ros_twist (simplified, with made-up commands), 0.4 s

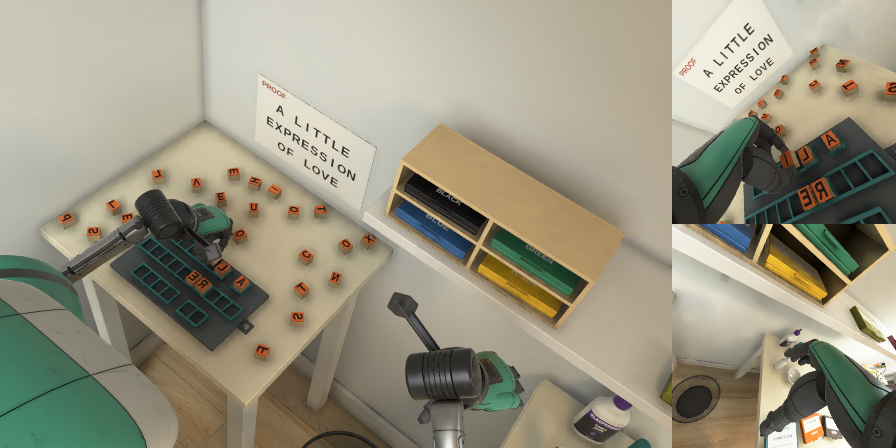R 544 -54 273, 0 0 -100, 100 0 0, 96, tips 15 -12 123, 21 106 124, 4 106 125, -13 107 122, -28 104 102. L 383 444 58, 0 0 -100, -91 -41 0, 10, tips 16 -28 124, 16 -62 125, 6 -45 63, -10 -43 56, -22 -41 51. Base. Camera 132 -235 1060, 39 50 -77, 87 -47 13

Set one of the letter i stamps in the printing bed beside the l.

right_twist: {linear: {x: 0.000, y: 0.000, z: 0.000}, angular: {x: 0.00, y: 0.00, z: 0.00}}
right_gripper: {position: 0.096}
right_thumb: {thumb_x: 0.000, thumb_y: 0.000, thumb_z: 0.000}
right_index: {index_x: 0.000, index_y: 0.000, index_z: 0.000}
right_middle: {middle_x: 0.000, middle_y: 0.000, middle_z: 0.000}
right_ring: {ring_x: 0.000, ring_y: 0.000, ring_z: 0.000}
right_little: {little_x: 0.000, little_y: 0.000, little_z: 0.000}
left_twist: {linear: {x: 0.001, y: 0.000, z: -0.022}, angular: {x: 0.00, y: 0.00, z: 0.00}}
left_gripper: {position: 0.000}
left_thumb: {thumb_x: 0.000, thumb_y: 0.000, thumb_z: 0.000}
left_index: {index_x: 0.000, index_y: 0.000, index_z: 0.000}
left_middle: {middle_x: 0.000, middle_y: 0.000, middle_z: 0.000}
left_ring: {ring_x: 0.000, ring_y: 0.000, ring_z: 0.000}
left_little: {little_x: 0.000, little_y: 0.000, little_z: 0.000}
cmd_vel: {linear: {x: 0.000, y: 0.000}, angular: {z: 0.000}}
